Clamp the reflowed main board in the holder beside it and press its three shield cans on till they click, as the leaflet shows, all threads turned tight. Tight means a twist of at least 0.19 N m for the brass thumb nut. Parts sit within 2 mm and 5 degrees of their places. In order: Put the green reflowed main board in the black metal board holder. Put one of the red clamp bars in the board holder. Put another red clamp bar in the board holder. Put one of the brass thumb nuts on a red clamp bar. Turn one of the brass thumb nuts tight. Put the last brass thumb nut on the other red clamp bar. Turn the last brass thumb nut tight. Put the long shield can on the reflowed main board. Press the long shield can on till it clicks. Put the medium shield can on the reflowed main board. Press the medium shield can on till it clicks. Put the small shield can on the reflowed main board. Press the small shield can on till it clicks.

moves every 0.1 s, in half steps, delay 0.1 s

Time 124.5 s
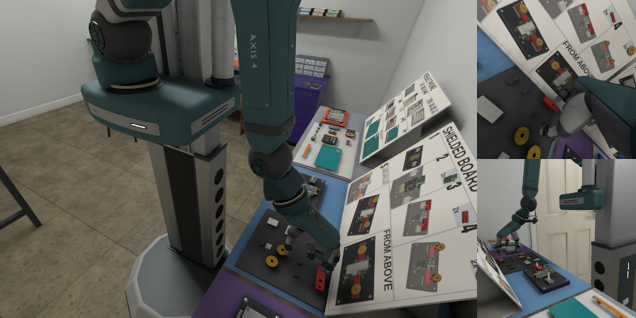C535 R541604315494599489588500453040t515509625i515584625m506543574e498467345

R506512485498500501500
R505508486
R501506492
hold
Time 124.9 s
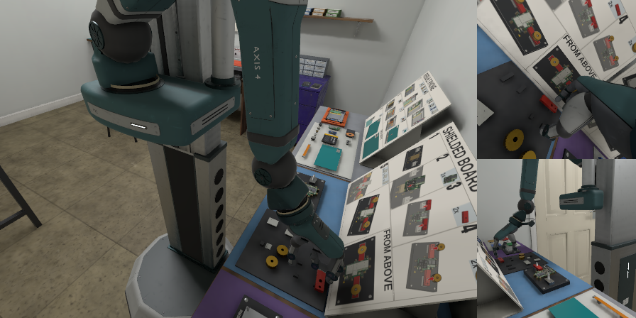C535 R542606312494599489588500453040t515509625i515584625m506543574e499469343

hold
R500500500
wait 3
R500500500
R502504499
R502506499
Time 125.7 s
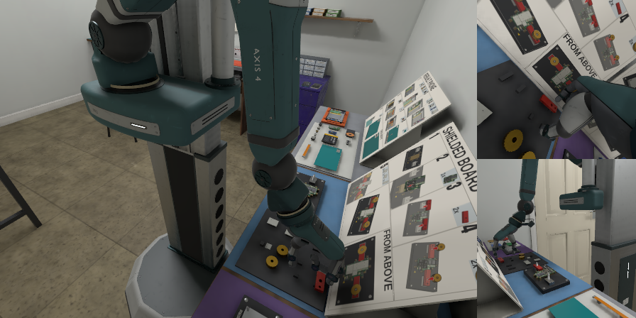C535 R542607312494599489588500453040t515509625i515584625m506543574e499469343

R502506499
R503504498
R503504498
R502504499
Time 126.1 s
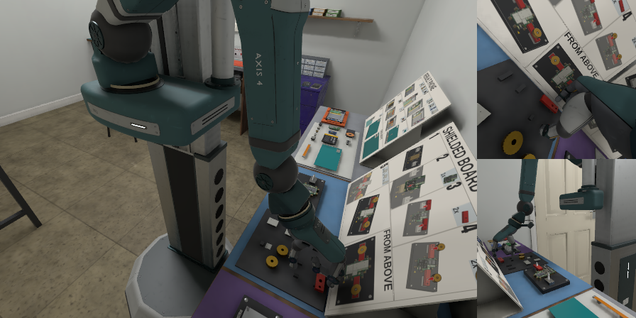C535 R543608311494599489588500453040t515509625i515584625m506543574e499471343

hold
R500502500
R500502500
R500502500
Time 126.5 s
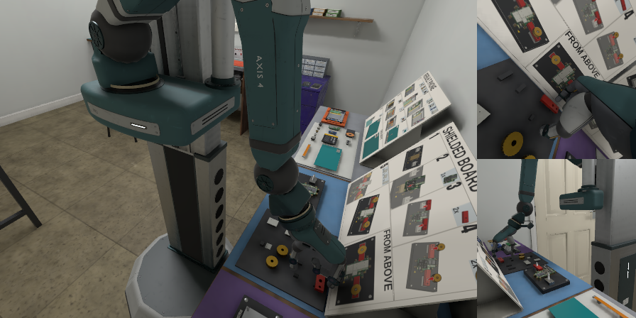C535 R543608311494599489588500453040t515509625i515584625m506543574e500471343

R498502501
R498502501
R500502500
R500502500
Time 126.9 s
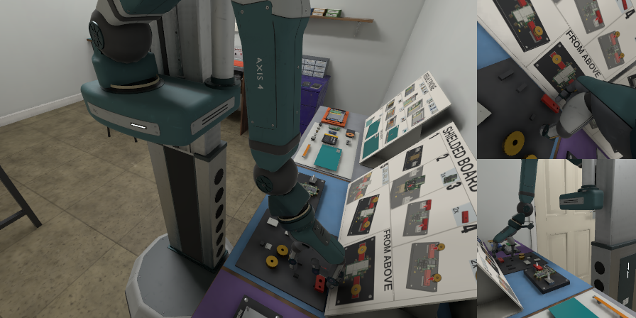C535 R543609311494599489588500453040t515509625i515584625m506543574e500471343

R500502500
R500502500
R500502500
hold
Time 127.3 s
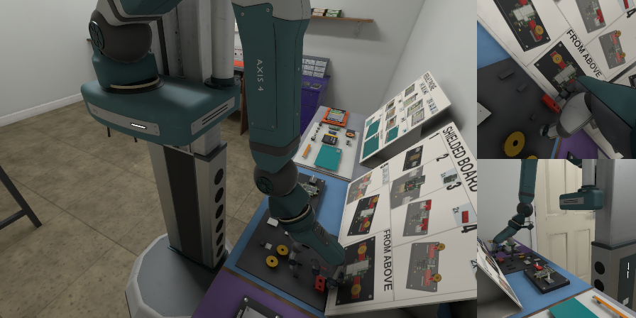C535 R543610311494599489588500453040t515509625i515584625m506543574e500472342

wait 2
R498500501
R496500501
R494500502
hold
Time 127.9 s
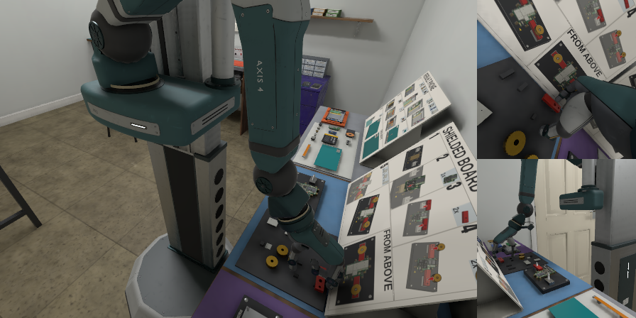C535 R542610312494599489588500453040t515509625i515584625m506543574e500472342

R497500502
R494500502
R494498502
hold
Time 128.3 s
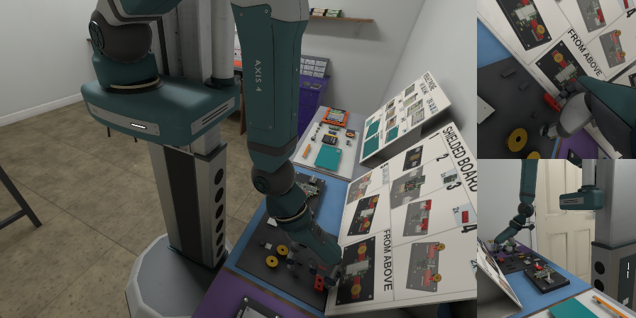C535 R541610312494599489588500453040t515509625i515584625m506543574e500472342

R497500502
hold
R497500502
R496500501
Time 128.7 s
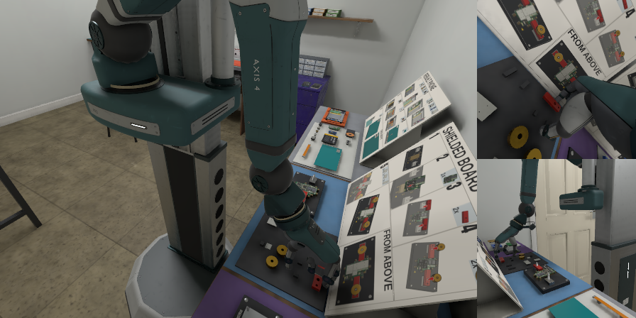C535 R541610312494599489588500453040t515509625i515584625m506543574e500472342

hold
hold
hold
R500498500i500499500
R504492499t500511500i500488500
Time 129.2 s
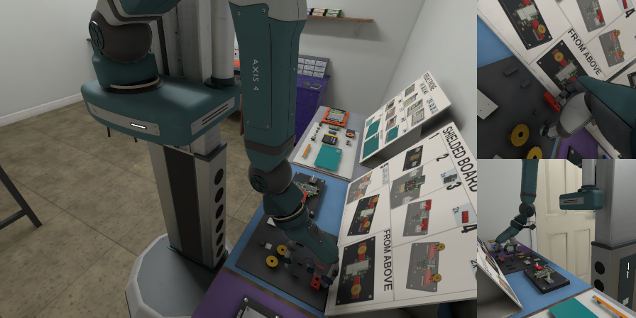C535 R541610312494599489588500453040t515509625i515584625m506543574e500472342

R506488498
R508490497499500498500t500510500i500488500
R506496498498500497500t500510500i500489500
R506498498t500509500i500495500
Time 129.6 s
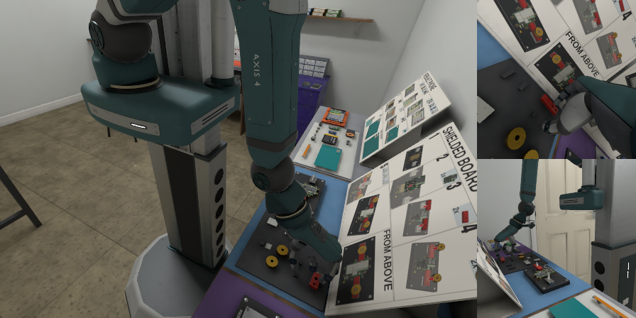C535 R542608312495599488588499453023t515520625i515572626m506543574e499470343

R503500498499500498500t500504500i500495500
R505500496498500497500i500498500
R503500498t500504499i500493499
R504500499499500496500t500501500i500498500
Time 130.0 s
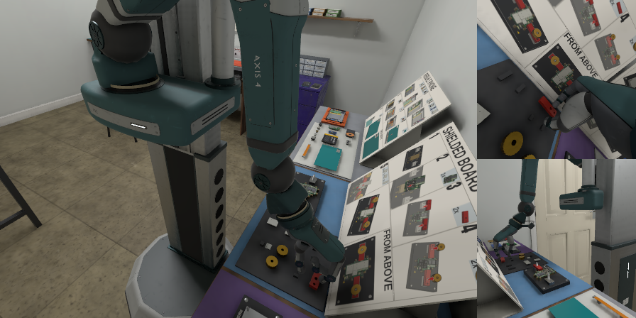C535 R543608311496599487588497453014t515526625i515567626m506543574e500471343

R506500498t500502500
R506500498498500497500
R506500498498500497500
R504500499
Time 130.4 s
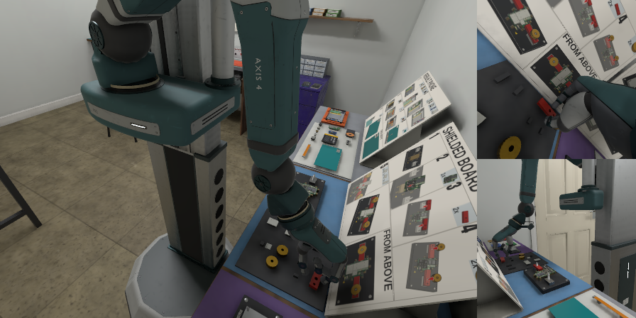C535 R544608311499599486588494453011t515528625i515565626m506543574e500472343

R506498498499502496500
R505498496
R503500498498500497500
R502500499
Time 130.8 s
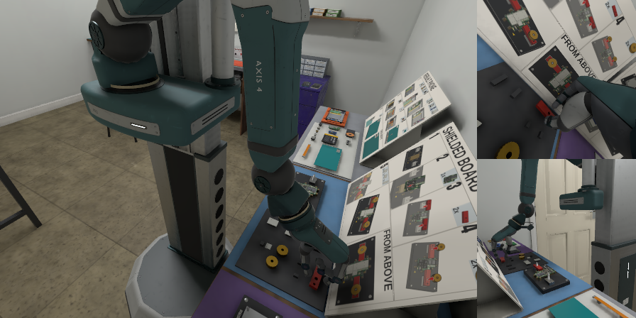C535 R546608310501599485587492452011t515528625i515565626m506543574e500472342

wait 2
R500500500
R500502500
R500504500
R501506502
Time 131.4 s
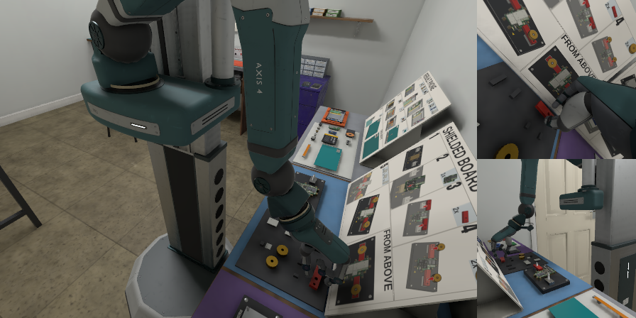C535 R546608310501599484587491452011t515528625i515565626m506543574e501473342

R501506502
R500506500
R500506500
R500506500
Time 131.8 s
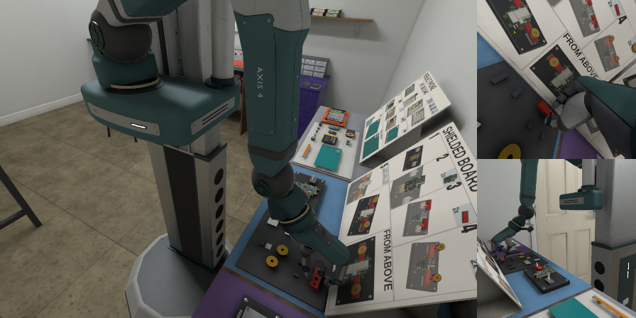C535 R546610310501599484587491452011t515528625i515565626m506543574e501474342

hold
R500502500
R500502500
R500504500
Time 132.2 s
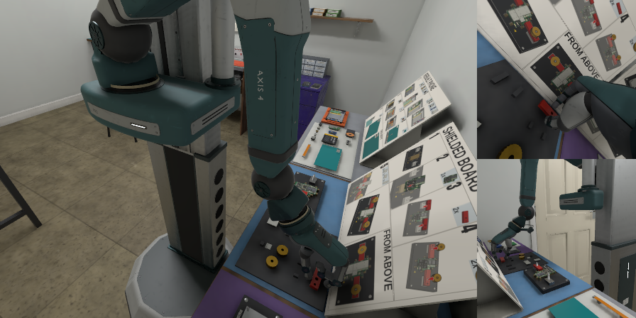C535 R546610310501599484587491452011t515528625i515565626m506543574e502475342

hold
R500502500
R500502500
hold
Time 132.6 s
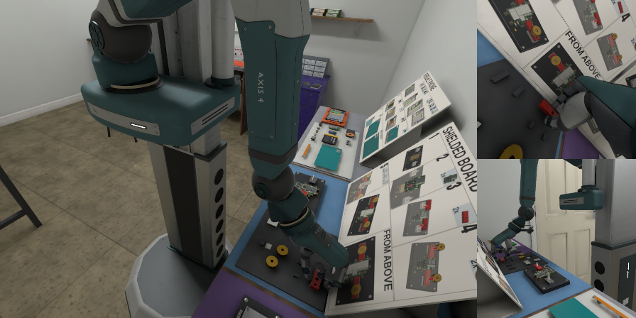C535 R546611310501599484587491452011t515528625i515565626m506543574e502475342

hold
hold
Rt500505500i500494500
hold
Rt500505500i501493500
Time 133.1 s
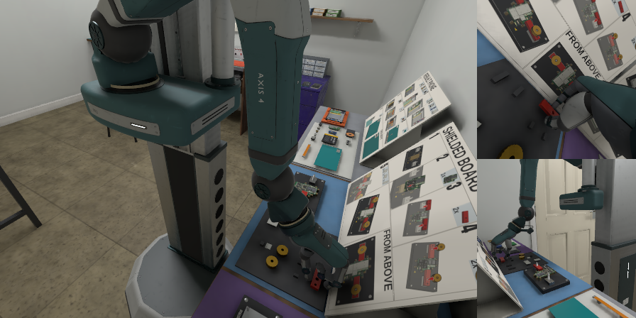C535 R546611310501599484587491452008t515530625i515563626m506543574e502475342

Rt500505500i501495500
Rt500506498i501493498
Rt501511496i502488495m501500497
Rt502516494i503483493
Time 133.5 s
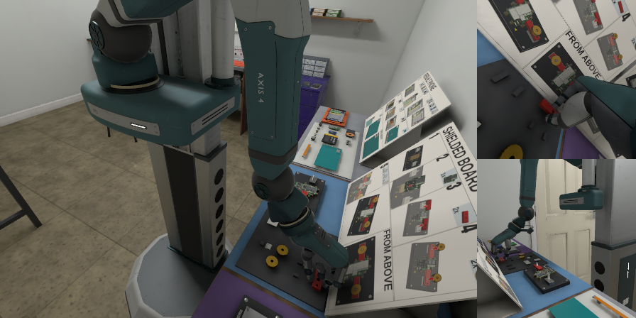C535 R546611310501599484587491452004t515532625i516559626m506543574e502475341

Rm500500497
Rt502517495m500500497
Rm500500497
Rm500500497
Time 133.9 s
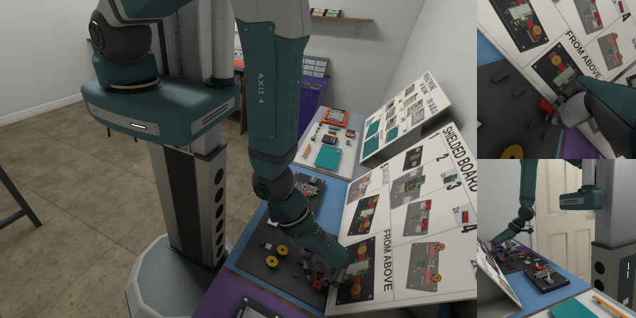C535 R546611310501599484587491452003t515533624i517558625m506543570e502475341

hold
Rm500500497
hold
hold
R498490501t503517494m500500497
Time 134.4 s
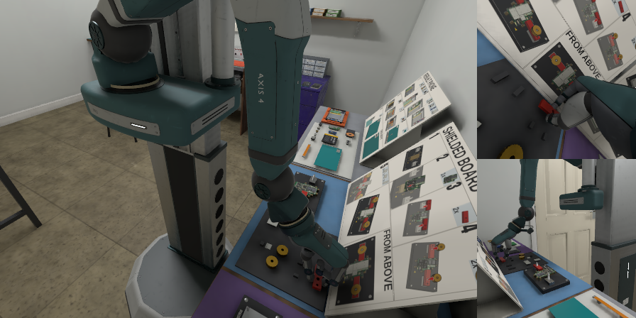C535 R546611310501599484587491452003t515533624i517558625m506543566e502475341

R495478504
R484472512501500502500
R476470521t503516495m500501499
R470472526501500502500
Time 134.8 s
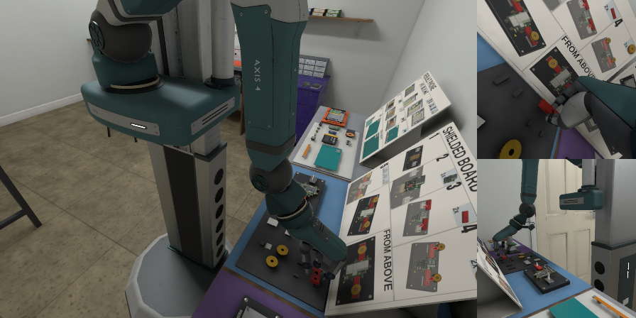C535 R543606312501599485588492452003t516533624i517558625m506544563e499470343

R466474529502498503500
R465476530
R464474528502498503500
R465474527
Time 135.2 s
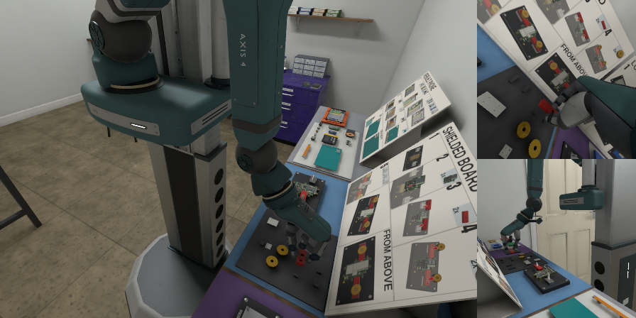C535 R536600319499599486588494453003t516533624i517558625m506544563e496463347

R465476527502500503500
R470480523
R476484518501498502500
R484490512
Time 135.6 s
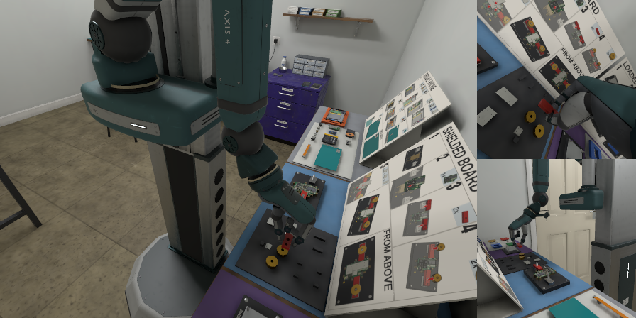C535 R530596324498599486588496453003t516533624i517558625m506544563e492458349

R489494509501500502500
R494496505501500502500
R498498501
hold
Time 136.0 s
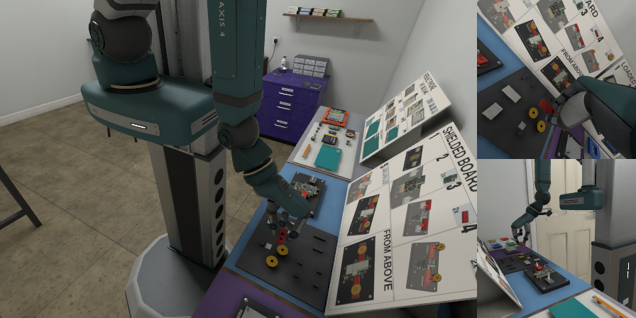C535 R528595325497599487589496454003t516533624i517558625m506544563e492456350

hold
R499500498504506499500
R500500497510512500500
R499500496516518501500
